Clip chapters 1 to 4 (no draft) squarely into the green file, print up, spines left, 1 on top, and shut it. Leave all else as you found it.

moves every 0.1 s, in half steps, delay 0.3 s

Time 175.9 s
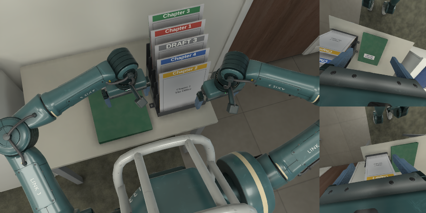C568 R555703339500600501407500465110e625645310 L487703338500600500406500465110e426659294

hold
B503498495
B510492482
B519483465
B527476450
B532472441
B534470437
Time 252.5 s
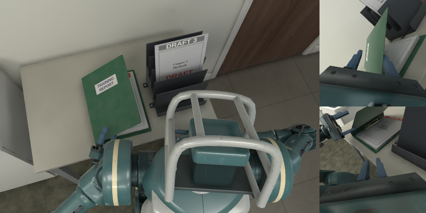C568 R527787335418550526530500595020e646743321 L465779336524495597542590494060e424730235

L522536504472506540500
L518534502474504540500
L512530498480502532500
L508520496488500522500
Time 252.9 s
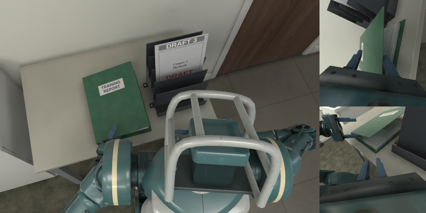C568 R527787335418550526530500595020e646743321 L471787338525528593510595469060e434733227

L504512498494500512500
hold
L500500500
hold
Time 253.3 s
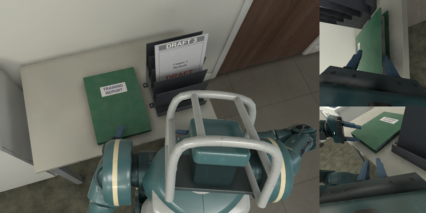C568 R527787335418550526530500595020e646743321 L473794338517547587487588455060e459743219

hold
L498500496
L498500488
L498498478500502500500
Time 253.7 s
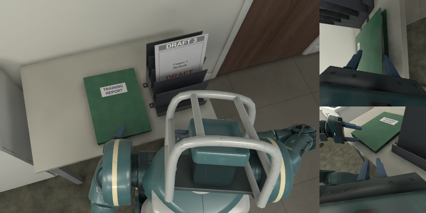C568 R527787335418550526530500595020e646743321 L473794338516547587486588455060e461744219

L500494472498506500500
L512482476498518500500
L528466484498534500500
L540456490496544500500e384450539
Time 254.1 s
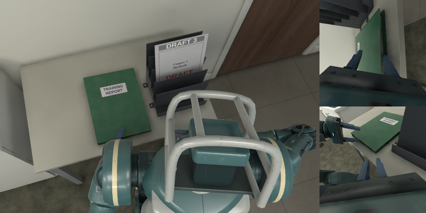C568 R527787335418550526530500595020e646743321 L473794336517547587486588455059e458741218

L546452492496548502500e410464541
L544456494498544502500e438478535
L534466494500534500500e454484534
L520478496500520500500e466486526
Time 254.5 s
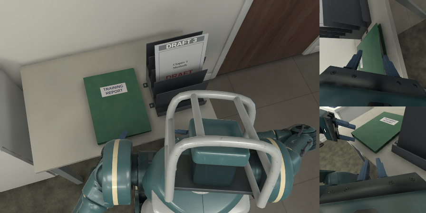C568 R527787335418550526530500595020e646743321 L479787331536549579475587457059e438730222

L508492498498508500500e486496512
L502498500500502500500
hold
hold
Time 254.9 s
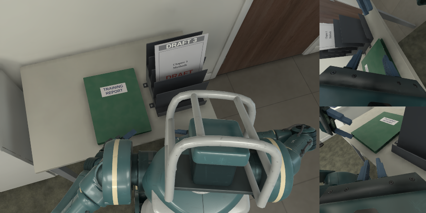C568 R527787335418550526530500595020e646743321 L486780330555551567464586464059e428726229

hold
hold
hold
hold
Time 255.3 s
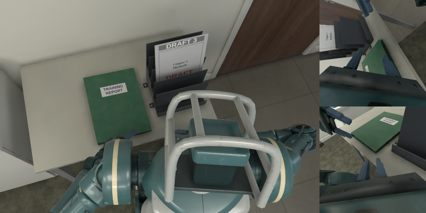C568 R527787335418550526530500595020e646743321 L486779330555551566464586465059e427726229

hold
hold
hold
hold
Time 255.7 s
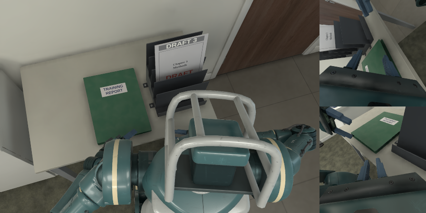C568 R527787335418550526530500595020e646743321 L486779330555551566464586465059e427726229

hold
hold
hold
hold
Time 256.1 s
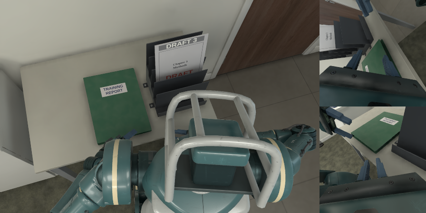C568 R527787335418550526530500595020e646743321 L486779330555551566464586465059e427726229

done
